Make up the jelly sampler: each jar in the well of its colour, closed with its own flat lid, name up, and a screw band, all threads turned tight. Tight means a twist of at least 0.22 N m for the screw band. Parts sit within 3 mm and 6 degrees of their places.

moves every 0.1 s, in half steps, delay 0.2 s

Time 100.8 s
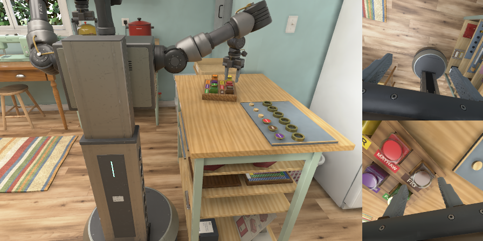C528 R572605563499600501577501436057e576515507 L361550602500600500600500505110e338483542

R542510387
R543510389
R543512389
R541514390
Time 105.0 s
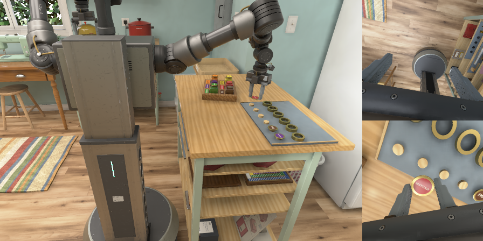C528 R592610520500600500573500431042e571511467 L361550602500600500600500505110e338483542

R467488617500506500500
R467490619501508502500e518520598
R467490619501506502500e506508606
R467492617500506500500e496502609
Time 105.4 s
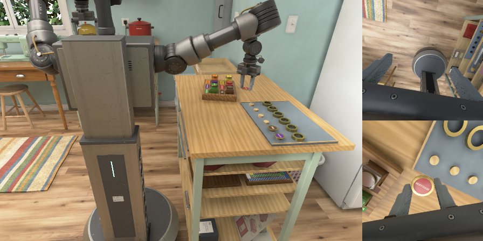C528 R586607543500600500570499428042e576515484 L361550602500600500600500506110e338483542

R466494620502506499500e488500611
R466498620502506499500
R467502619502506499500
R470510606502506499500
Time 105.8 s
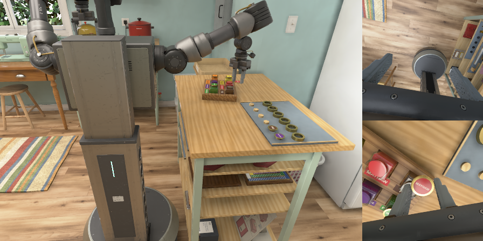C528 R579606566500600499566499425042e576516505 L361550602500600500600500505110e338483542

R475516584503504501500
R484516553
hold
hold
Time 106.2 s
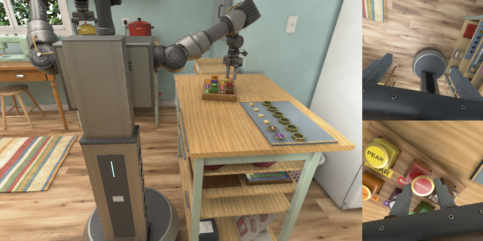C528 R574609585500600499563499422042e570514526 L361551602500600500600500505110e338483542

R500498500
hold
hold
R501506502
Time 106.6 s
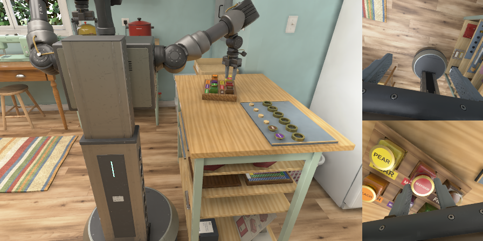C528 R574609586500600500563500423042e569515529 L361550602500600500600500505110e339483542

R503514501
R502516499
R500512500
hold
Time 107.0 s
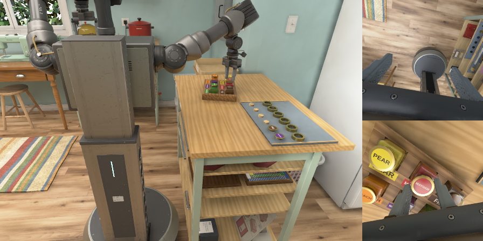C528 R574610587500600500563500423042e569515529 L361550602500600500600500505110e338483542

hold
R500500500
hold
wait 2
R499500498500500500514
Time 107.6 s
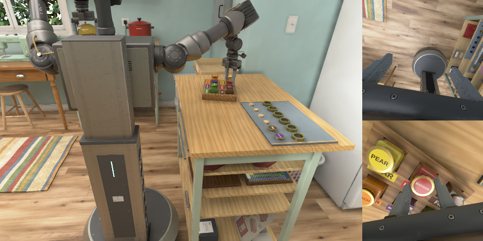C528 R574612587500600500563500423042e569516530 L361550602500600500600500505110e338483542

hold
hold
R500500500
R500494500
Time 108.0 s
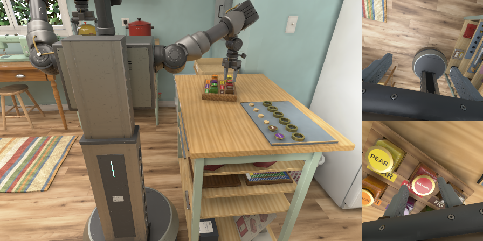C528 R574612587500600500563500423056e569516530 L361550602500600500600500505110e338483542

R502472490
R505450475
R514454442
R522476409
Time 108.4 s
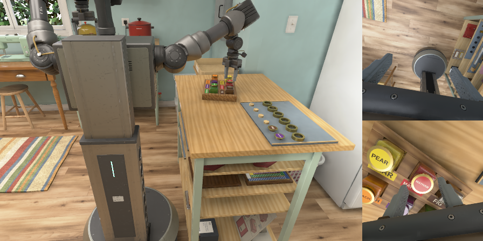C528 R574609586500600500563500423056e569516529 L361551602500600500600500505110e338483542

R528498390
R529506387e526504395
R527510388e513492400
R524508387e504486400
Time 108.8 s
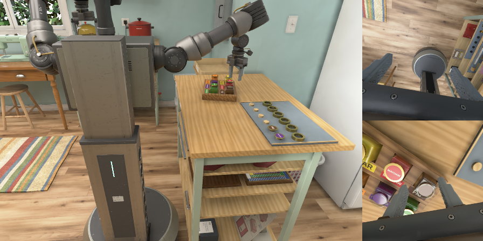C528 R578605568500600501563501423056e575515512 L361550602500600500600500505110e339483542

R524510386
R526510386
R529512387
R529514387
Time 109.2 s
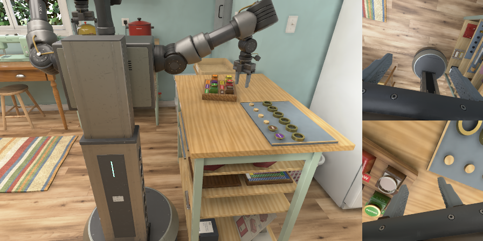C528 R583606550500600501563501423056e576514492 L361551602500600500600500506110e338483542

R527514388
R526514386
R527514388
R528516390
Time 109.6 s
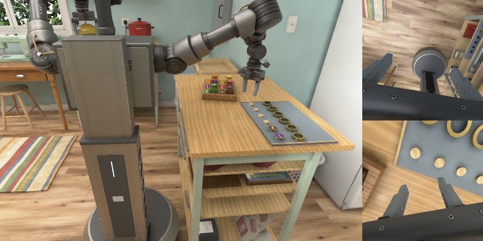C528 R589610525500600501563501423056e572510474 L361550602500600500600500505110e338483542

R528518390
R526518391
R525520389
R526522391
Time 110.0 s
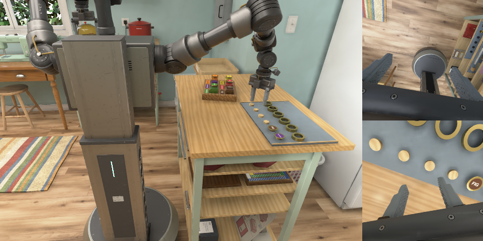C528 R594613503500600500563500423056e567508460 L361550602500600500600500505110e338483542

R526524391
R525528394
R521530416e490524462
R515528441
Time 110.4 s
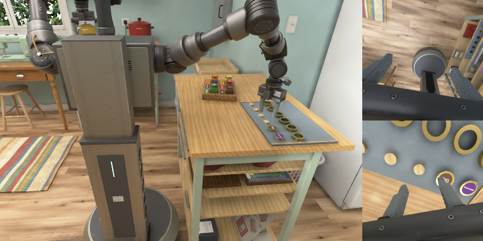C528 R599618481500600501563501423056e562509450 L361550602500600500600500505110e338483542

R507518470
R503506487
hold
hold
